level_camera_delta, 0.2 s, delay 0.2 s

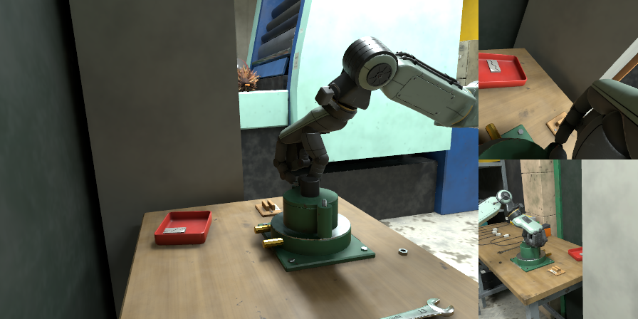R 108 195 633, -9 99 -6, -61 -1 79, 1, tips 22 41 128, 24 68 131, 8 54 76, -13 51 67. Camera 1110, -1 21 98, 100 5 0

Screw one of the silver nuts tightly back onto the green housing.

R499502500500436499503t500498500i500502500m500500500r500500500
